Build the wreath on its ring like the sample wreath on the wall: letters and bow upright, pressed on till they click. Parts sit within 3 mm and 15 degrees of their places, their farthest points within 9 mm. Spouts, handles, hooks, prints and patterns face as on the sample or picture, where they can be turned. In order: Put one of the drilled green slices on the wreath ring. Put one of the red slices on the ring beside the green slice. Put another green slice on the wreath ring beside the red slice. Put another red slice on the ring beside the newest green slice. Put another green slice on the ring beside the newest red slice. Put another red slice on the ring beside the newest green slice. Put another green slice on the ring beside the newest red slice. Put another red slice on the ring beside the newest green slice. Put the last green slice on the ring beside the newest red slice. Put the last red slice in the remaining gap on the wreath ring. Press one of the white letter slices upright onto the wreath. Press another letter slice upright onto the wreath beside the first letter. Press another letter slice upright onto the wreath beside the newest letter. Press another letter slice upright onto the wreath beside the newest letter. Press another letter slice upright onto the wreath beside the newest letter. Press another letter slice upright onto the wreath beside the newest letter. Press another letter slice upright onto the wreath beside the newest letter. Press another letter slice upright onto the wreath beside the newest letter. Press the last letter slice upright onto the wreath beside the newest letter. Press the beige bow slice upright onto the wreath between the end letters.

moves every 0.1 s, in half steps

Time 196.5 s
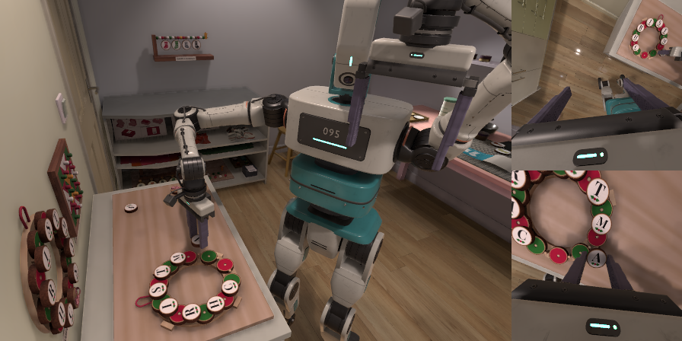C529 R461669427500600501437500578048e445594501 L559555362500600500419500558128e625514386

R503516457498538501500
R502518475498524501500
R501518488500512500500
R500514496
R499510498
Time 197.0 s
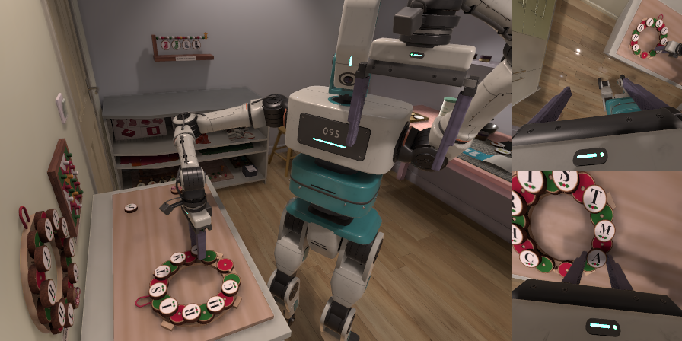C529 R461673422500600500451500587048e445597495 L559554362500600500419500558128e625514386

hold
hold
hold
R500506500500502500500
R500512500
R501514502500500500500
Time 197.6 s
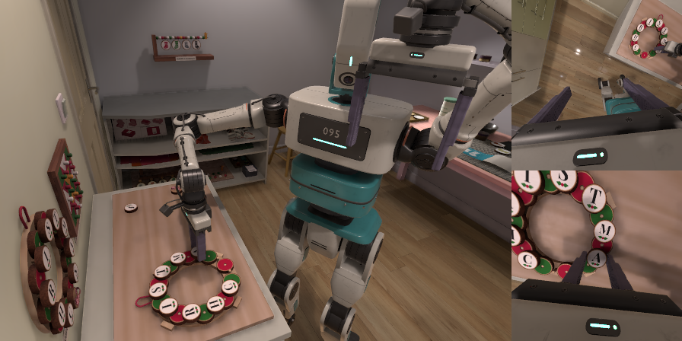C529 R461675422500600500451500587048e445598495 L559554362500600500419500558128e625514386

R501514502
R501516502
R500520504
R500520504
hold
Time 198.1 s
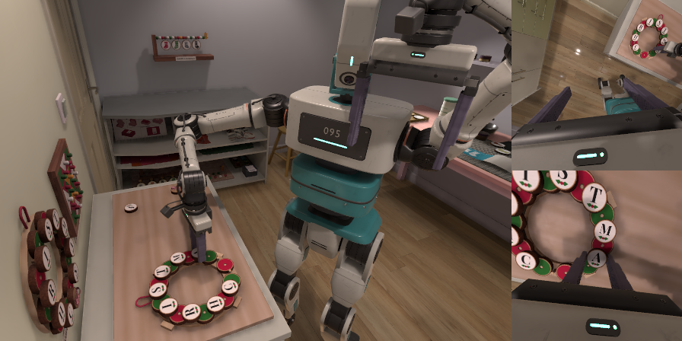C529 R461676422500600500451500587048e445598495 L559554362500600500419500558128e625513386

hold
R501512502
R501504502502500499510
R500502500502500499509
hold
R500502500500500500500
